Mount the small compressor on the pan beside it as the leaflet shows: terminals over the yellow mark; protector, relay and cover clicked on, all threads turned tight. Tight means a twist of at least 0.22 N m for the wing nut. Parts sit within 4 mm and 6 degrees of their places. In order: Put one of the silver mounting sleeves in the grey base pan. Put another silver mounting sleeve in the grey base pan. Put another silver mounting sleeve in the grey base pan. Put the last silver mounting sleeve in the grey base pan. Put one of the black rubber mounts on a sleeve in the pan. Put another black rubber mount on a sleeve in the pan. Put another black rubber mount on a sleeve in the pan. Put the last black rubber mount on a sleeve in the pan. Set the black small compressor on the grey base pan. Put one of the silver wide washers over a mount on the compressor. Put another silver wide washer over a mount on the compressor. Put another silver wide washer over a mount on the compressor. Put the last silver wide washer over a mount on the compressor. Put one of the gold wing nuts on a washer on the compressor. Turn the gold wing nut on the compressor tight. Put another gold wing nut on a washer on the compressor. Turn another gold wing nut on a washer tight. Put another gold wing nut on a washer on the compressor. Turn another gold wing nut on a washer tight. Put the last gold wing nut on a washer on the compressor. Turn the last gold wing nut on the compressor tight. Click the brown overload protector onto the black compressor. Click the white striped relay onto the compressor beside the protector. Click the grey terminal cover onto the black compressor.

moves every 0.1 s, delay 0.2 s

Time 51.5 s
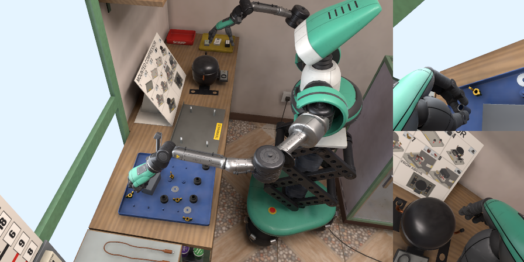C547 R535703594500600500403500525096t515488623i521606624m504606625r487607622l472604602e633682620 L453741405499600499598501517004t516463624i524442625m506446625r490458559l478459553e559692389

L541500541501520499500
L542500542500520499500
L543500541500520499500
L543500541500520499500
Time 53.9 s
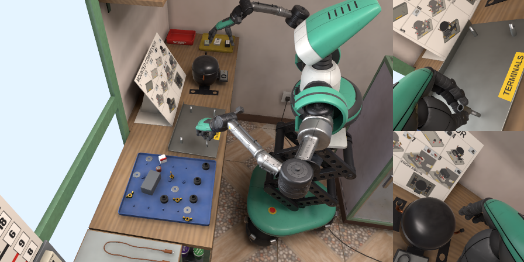C547 R535703594500600500403500525096t515488623i521606624m504606625r487607622l472604602e633682620 L516744466500600502567502426004t515463624i524443625m506446626r490458559l479459554e578691375

L499502499
L502501499
L502500500
L501500502
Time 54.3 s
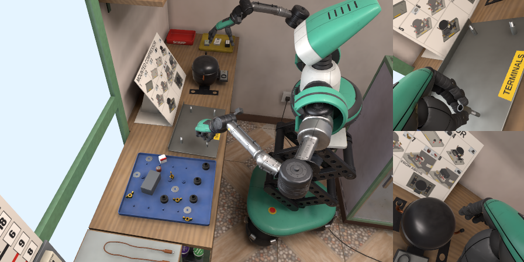C547 R534703594500600500403500525096t515488623i521606624m504606625r487607622l472604602e633682620 L516745466500600502567502426004t515463624i524443625m506446626r490458559l479459554e578691375

L499501501
L498502500e498497501
L499502499
L500502500
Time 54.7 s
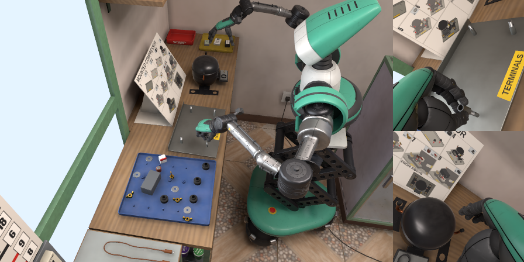C547 R535703594500600500403500525096t515488623i521606624m504606625r487607622l472604602e633682620 L516746467500600502567502426004t515463624i524443625m506446626r490458559l479459554e578692375

L502505499
L502508500
L501512500
L500514500
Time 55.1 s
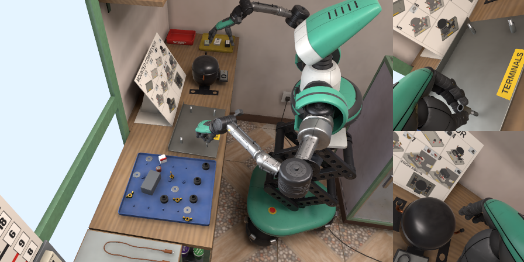C547 R535703594500600500403500525096t515488623i521606624m504606625r487607622l472604602e633682620 L516747466500600502567502426004t515463624i524443625m506446626r490458559l479459554e577691376

L500514500
L501512500
L501509500
L500506500
